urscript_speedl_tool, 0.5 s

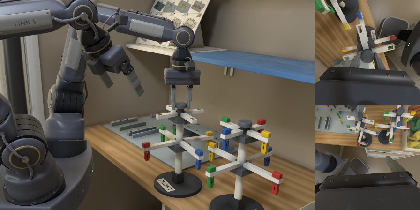R -86 192 840, 38 83 40, 72 0 -69, 110. L 82 304 1060, 0 100 0, -99 0 -12, 38. Base. Camera 597, 0 28 96, 100 -2 0

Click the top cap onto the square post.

speedl(in_tool([0.000, 0.000, 0.000, 0.00, 0.00, 0.00]), a=5) # right
rq_move(0) # right
speedl(in_tool([-0.001, 0.000, 0.003, 0.00, 0.00, 0.00]), a=5) # left
rq_move(185) # left
set_base([0.000, 0.000, 0.000])
